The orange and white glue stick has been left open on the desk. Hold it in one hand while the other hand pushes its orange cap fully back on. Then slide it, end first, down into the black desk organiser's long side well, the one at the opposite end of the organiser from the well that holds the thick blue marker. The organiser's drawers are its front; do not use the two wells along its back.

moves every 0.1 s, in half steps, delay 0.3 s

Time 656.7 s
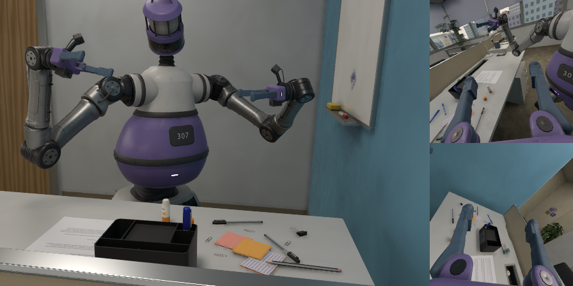C512 R422505501589507454461460417100e358578546 L525528559404507471471500596100e565570639

hold
Le513490509
Le531472523
Le541458532
Le538456531
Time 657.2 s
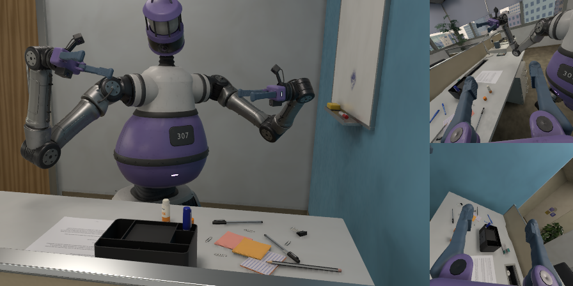C512 R422505501589507454461460417100e358578546 L525528559404507472472500596100e565570639

Le535454528
L500500500e531450525
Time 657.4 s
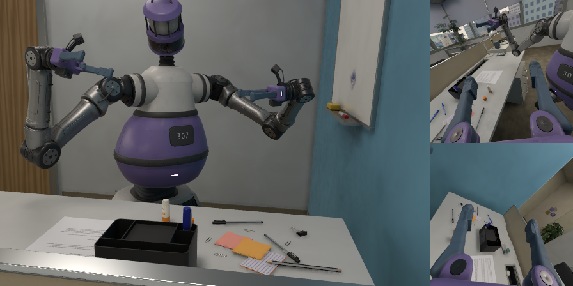C512 R422505501589507455461460417100e358578546 L525528559404507472472500596100e568567641

Le529448524
Le525448521
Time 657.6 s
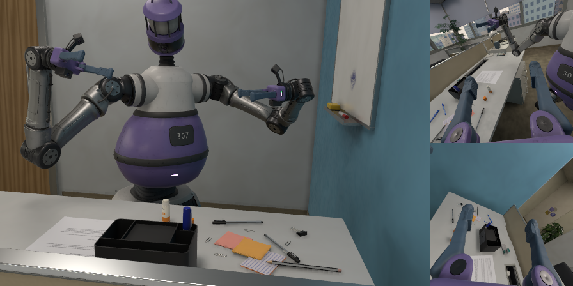C512 R422505501589507455461460417100e358578546 L525528559404507472472500596100e574560646

Le522448519
Le517446514
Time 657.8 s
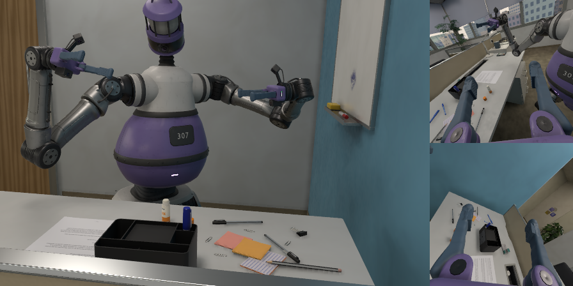C512 R422505501589507455461460417100e358578546 L525528559404507472472500596100e577554649

Le514446511
Le511446510
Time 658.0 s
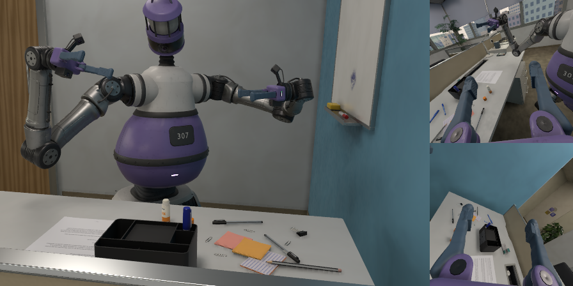C512 R422505501589507454461460417100e358578546 L525528559404507472471500596100e579551650

Le509448509
R500500500500500500460 L500500500500500500460e506450508
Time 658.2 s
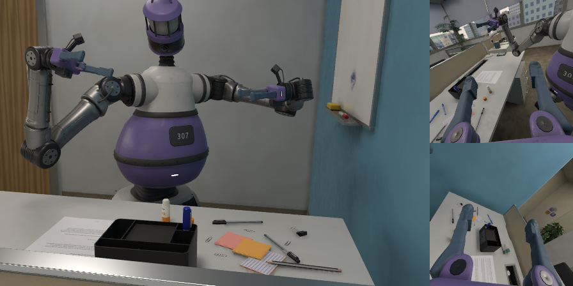C512 R422505501589507455461460417100e358578546 L525528559404507472472500596100e580545652

R515516495505502506460 L490514492502496499460e503464503
R538540487511506515460 L474536477503488497460
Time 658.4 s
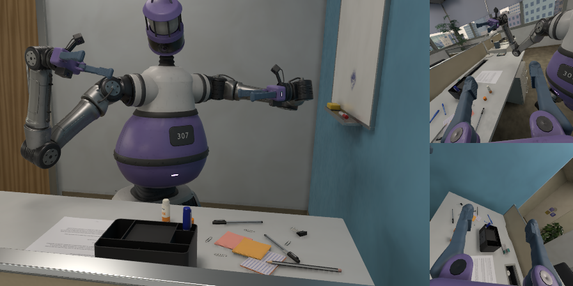C512 R422505501589507455461460417100e358578546 L525528559404507471471500596100e582539653

R556560479515508522460 L460554466505482496460
R566570476519510527468 L452564458504480494471
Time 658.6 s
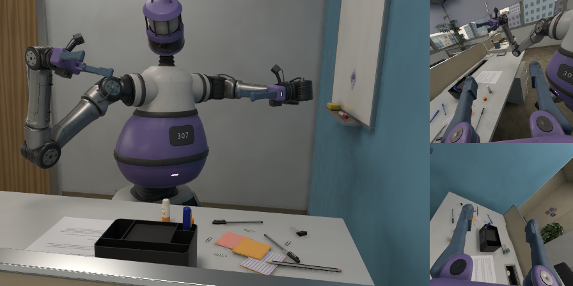C512 R423507501588509454461461417096e357577546 L524529558405507470470500595098e582532654

R570574475520512528500 L449568455504478494500
R570576475520512528500 L449570455506476493500
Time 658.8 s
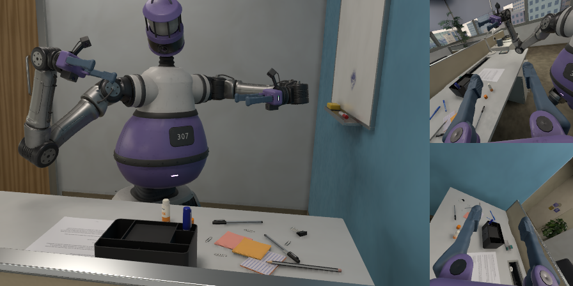C512 R428511499587516453461462416062e356576545 L521533556406509466466499594065e582533654

R569576477520510528500e495434469 L449570455506476493500
R566572476520510528500e526450455 L449568457505478496500
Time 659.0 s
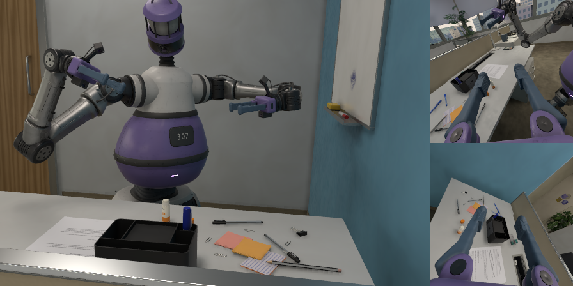C512 R436519496582529451462464415048e353572545 L516540551410511459459498591050e582535652

R566572476520510528500e555472446 L451568456505478496500
R568574475521512528500e582498444 L450570455506476493500
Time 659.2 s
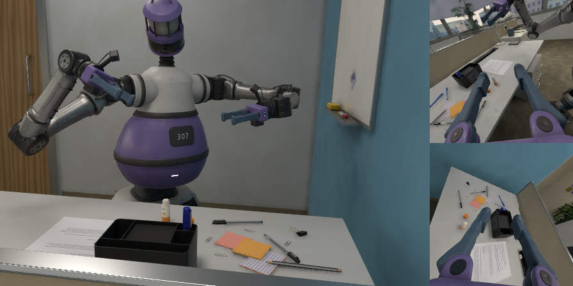C512 R445530493575544450462467414041e351562540 L509550544415515450449497586050e580538648

R568574475521512528500 L448570454506476493500
R571574478520510528500 L449570455506476493500
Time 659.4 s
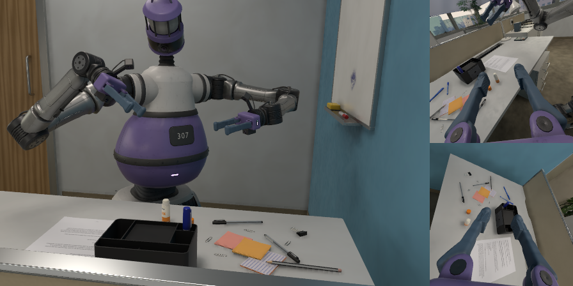C512 R451536491569553451462468413041e353559538 L505556541418517445444497583050e579539647

R570576481521510530500 L450570455506476493500
R565578483521510530500 L452568454506478493500
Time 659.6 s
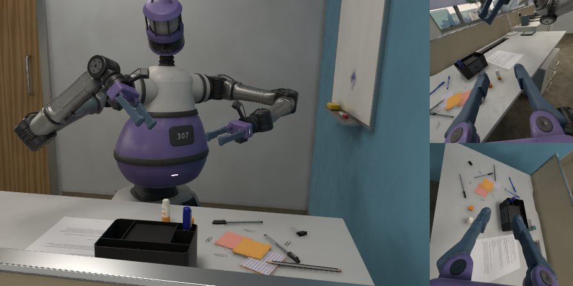C512 R460546488558567453461472412041e367559529 L498565534425520437435497576050e576541639

R560582488520512528500 L451568452506478495500
R556586492520512528500 L451568450506476495500
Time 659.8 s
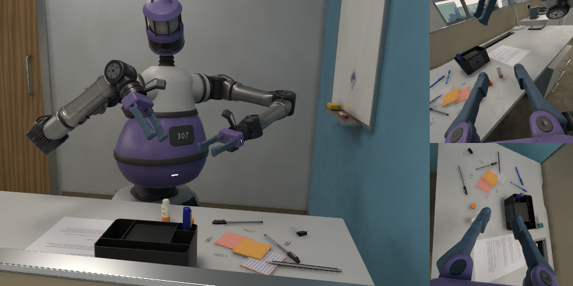C512 R468555486548576457461475411041e379560525 L492573529432524431428497570050e572543633

R548590500520510528500 L452570449506476493500
R539594508520510528500 L456570448506476493500
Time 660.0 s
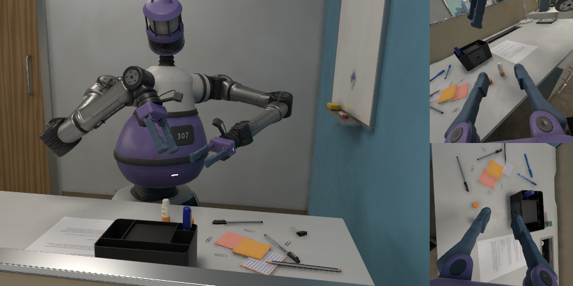C512 R475564484537584461460477411041e389561523 L487580524438527426423497563050e567544627

R530596517519510527500 L458566447504476494500e427526448
R522594523519510527500 L460562446504478494500e424530454
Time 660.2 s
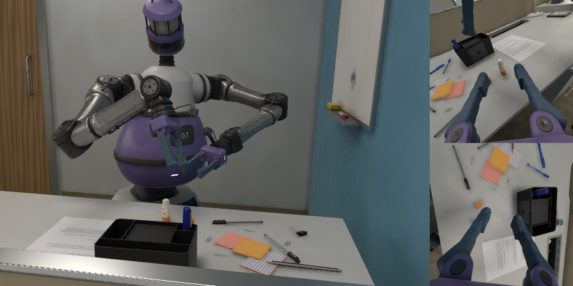C512 R480574484526591467459479411041e398561523 L482588518446529421417498556050e560545619

R512584525516510526500e540504506 L467554451506480495500
R505568524514508520500e524492500 L475542461505484496500
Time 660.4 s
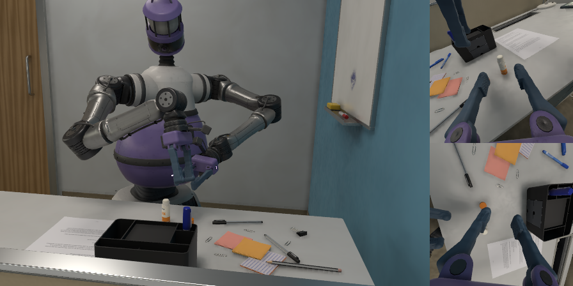C512 R484585486514595473457481411041e405563524 L477596512453532417413499549050e552548613

R501544517509506511500 L484528474503488497500
R502520508504502505500 L492514488
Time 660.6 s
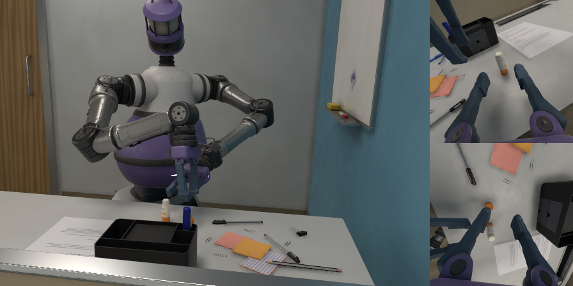C512 R485595489503598479456482412041e410564524 L473602506460534415409499542050e544551609

L498504496
hold
